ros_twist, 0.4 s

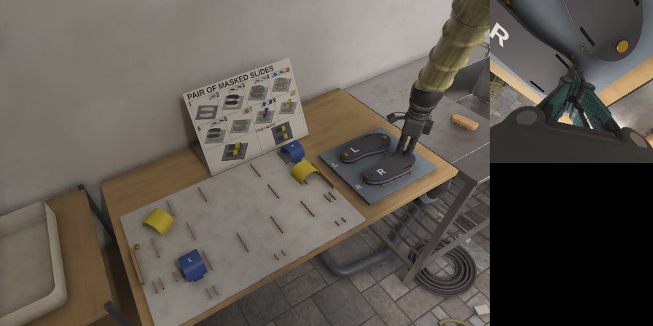R 275 -803 62, 0 0 -100, -12 -99 0, 0. Base. Camera 392 133 853, 33 -62 -71, -91 -41 -7

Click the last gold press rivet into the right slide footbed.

twist: {linear: {x: 0.062, y: 0.051, z: 0.090}, angular: {x: -0.01, y: -0.01, z: -0.02}}
gripper: {position: 0.028}
cmd_vel: {linear: {x: 0.000, y: 0.000}, angular: {z: 0.000}}
